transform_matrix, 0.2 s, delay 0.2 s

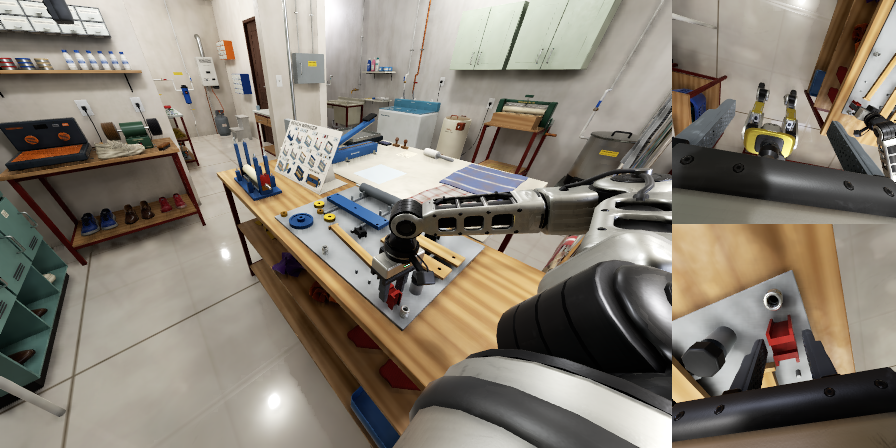R 294 -389 50, 0 0 -100, 14 99 0, 43. L 403 16 531, 0 0 -100, 0 -100 0, 110. Base. Head -40 34. Camera 108 -57 490, 63 -53 -56, -64 -77 0
right matrix: -0.990 0.140 -0.002 0.294 0.140 0.990 0.000 -0.389 0.002 0.000 -1.000 0.050; gripper: 0.043
left matrix: 1.000 0.001 0.001 0.403 0.001 -1.000 -0.001 0.016 0.001 0.001 -1.000 0.531; gripper: 0.110
base: 0.000 0.000 0.000
head: -0.698 0.600

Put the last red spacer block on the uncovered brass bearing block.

right matrix: -0.990 0.140 -0.001 0.294 0.140 0.990 0.000 -0.389 0.001 0.000 -1.000 0.050; gripper: 0.038
